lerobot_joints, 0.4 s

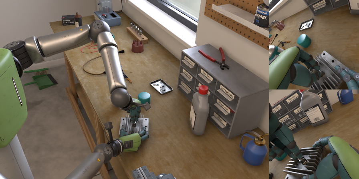R joints 57 20 -86 89 9 -16 128, 539 171 35, -11 91 -40, 99 12 1, 79, tips 15 1 124, 24 95 126, 7 95 125, -10 43 56, -22 42 51. L joints 103 29 -121 100 77 -95 147, 536 214 63, -1 0 -100, -22 -97 0, 2, tips 16 -36 124, 23 -52 125, 6 -53 125, -10 -40 61, -21 -40 55. Camera 682 -644 887, -13 79 -60, 99 16 -1
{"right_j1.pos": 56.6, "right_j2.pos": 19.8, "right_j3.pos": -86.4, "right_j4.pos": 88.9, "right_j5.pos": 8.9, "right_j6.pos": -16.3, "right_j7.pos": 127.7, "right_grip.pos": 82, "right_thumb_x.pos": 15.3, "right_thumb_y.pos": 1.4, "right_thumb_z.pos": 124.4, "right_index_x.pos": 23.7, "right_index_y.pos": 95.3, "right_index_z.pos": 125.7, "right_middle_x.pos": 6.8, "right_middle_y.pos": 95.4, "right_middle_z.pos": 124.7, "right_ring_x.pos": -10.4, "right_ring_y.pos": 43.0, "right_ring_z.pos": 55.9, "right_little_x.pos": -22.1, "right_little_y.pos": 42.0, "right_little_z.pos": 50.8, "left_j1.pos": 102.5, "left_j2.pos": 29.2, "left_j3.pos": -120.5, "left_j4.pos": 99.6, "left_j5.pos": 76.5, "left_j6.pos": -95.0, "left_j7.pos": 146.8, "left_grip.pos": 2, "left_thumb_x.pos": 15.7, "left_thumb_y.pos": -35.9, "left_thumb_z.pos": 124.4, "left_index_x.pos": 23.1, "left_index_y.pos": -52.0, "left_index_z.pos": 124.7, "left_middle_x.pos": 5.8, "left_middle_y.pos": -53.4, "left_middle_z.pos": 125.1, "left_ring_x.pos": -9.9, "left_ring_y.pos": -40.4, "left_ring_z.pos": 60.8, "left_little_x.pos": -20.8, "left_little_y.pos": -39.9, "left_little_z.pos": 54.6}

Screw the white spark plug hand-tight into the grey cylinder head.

{"right_j1.pos": 56.7, "right_j2.pos": 19.9, "right_j3.pos": -86.5, "right_j4.pos": 88.9, "right_j5.pos": 9.0, "right_j6.pos": -16.4, "right_j7.pos": 127.7, "right_grip.pos": 67, "right_thumb_x.pos": 16.3, "right_thumb_y.pos": 12.4, "right_thumb_z.pos": 125.4, "right_index_x.pos": 23.5, "right_index_y.pos": 89.4, "right_index_z.pos": 126.5, "right_middle_x.pos": 4.8, "right_middle_y.pos": 90.4, "right_middle_z.pos": 124.7, "right_ring_x.pos": -10.8, "right_ring_y.pos": 42.5, "right_ring_z.pos": 55.6, "right_little_x.pos": -21.7, "right_little_y.pos": 42.0, "right_little_z.pos": 50.7, "left_j1.pos": 106.0, "left_j2.pos": 43.0, "left_j3.pos": -124.4, "left_j4.pos": 115.5, "left_j5.pos": 52.5, "left_j6.pos": -72.1, "left_j7.pos": 109.6, "left_grip.pos": 0, "left_thumb_x.pos": 15.7, "left_thumb_y.pos": -47.9, "left_thumb_z.pos": 120.4, "left_index_x.pos": 22.2, "left_index_y.pos": -48.4, "left_index_z.pos": 122.8, "left_middle_x.pos": 5.8, "left_middle_y.pos": -48.4, "left_middle_z.pos": 123.1, "left_ring_x.pos": -9.9, "left_ring_y.pos": -41.4, "left_ring_z.pos": 56.9, "left_little_x.pos": -21.2, "left_little_y.pos": -40.8, "left_little_z.pos": 51.3}
